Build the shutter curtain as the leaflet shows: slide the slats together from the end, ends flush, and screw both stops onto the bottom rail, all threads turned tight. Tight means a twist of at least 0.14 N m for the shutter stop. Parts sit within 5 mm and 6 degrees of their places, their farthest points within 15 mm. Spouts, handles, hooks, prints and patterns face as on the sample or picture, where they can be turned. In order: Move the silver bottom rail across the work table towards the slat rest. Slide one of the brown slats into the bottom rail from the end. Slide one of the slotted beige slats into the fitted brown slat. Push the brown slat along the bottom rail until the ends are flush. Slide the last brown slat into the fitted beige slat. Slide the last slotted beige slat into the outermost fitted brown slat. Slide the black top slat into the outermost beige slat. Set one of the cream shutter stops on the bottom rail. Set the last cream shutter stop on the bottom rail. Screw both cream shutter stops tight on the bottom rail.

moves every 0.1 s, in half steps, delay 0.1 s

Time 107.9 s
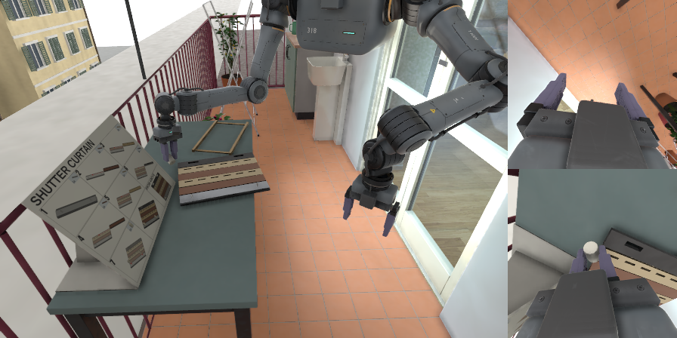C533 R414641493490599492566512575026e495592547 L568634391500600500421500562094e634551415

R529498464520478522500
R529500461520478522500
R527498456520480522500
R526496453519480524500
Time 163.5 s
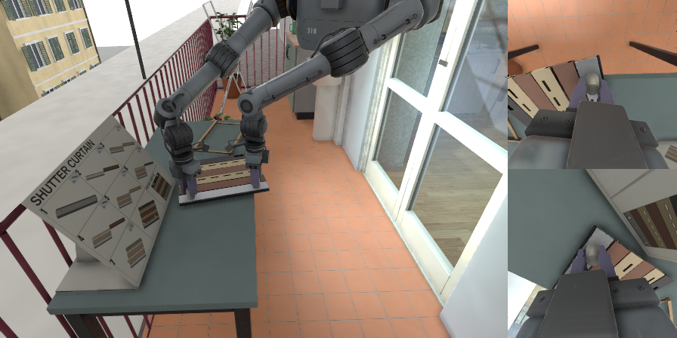C533 R439647447500600501415499553025e469554511 L496647461500600499480499402025e553536439

R501500498498506499500 L501500503501506498500
R499500497498506499500 L501500503501506498500
hold
R500500496498504499500 L501500503500504500500
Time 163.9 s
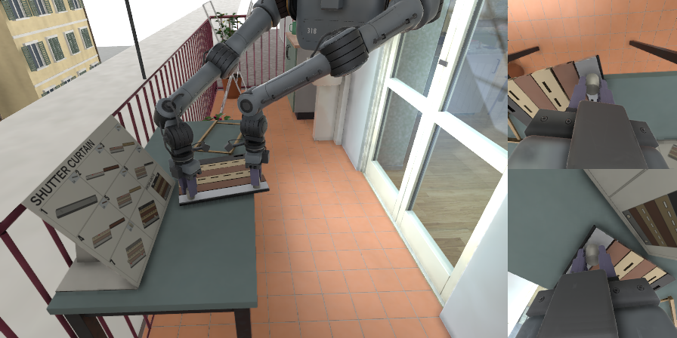C533 R439647447500600501417499555025e469554512 L496647461501600499477499403025e552536440

hold
hold
hold
R501500498500504500500 L501500503502504501500
R501500498500508500500 L500500504503506499500
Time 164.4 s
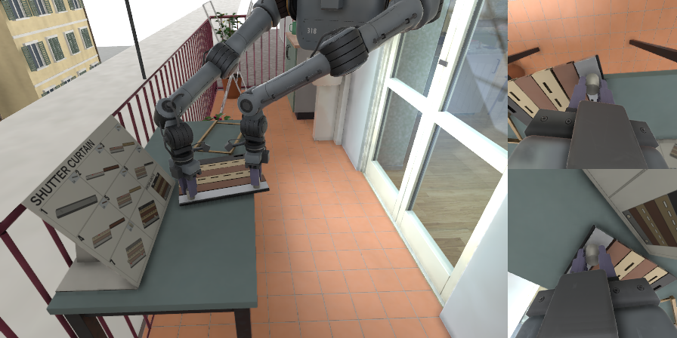C533 R439647447500600501417499556025e469554511 L496647461500600499476499403025e552536439

R500500496 L500500504500506500500
R500500496498506499500 L499500506500506500500
hold
L500500504502506501500
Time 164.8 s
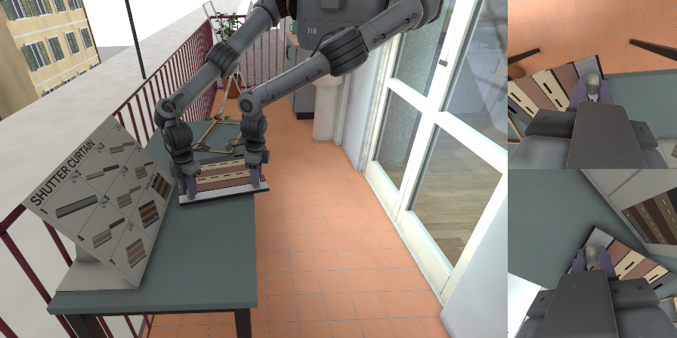C533 R439647447500600501419499558025e470554511 L496647461501600499475499403025e552536440

hold
hold
R500500500500500500500
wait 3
R500500500
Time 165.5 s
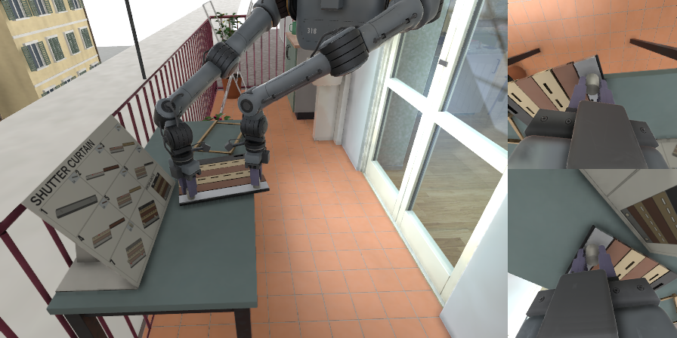C533 R439647447500600502419499559025e469554511 L496647461500600499474499403025e552536439

hold
hold
hold
R500500500500500500521 L500500504500504500521
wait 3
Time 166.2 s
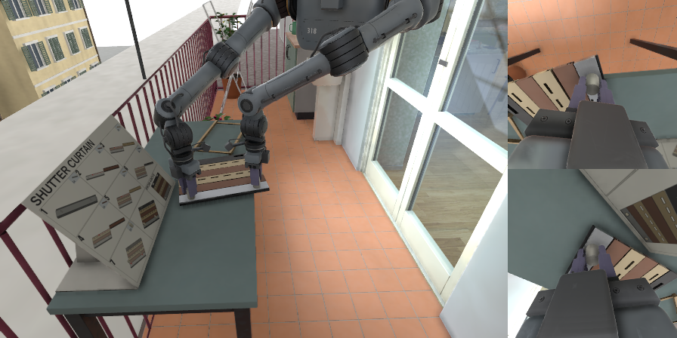C533 R439647447500600502419499559025e469554511 L496647462500600500474500403037e552536440

L498500499500504500500
hold
hold
hold
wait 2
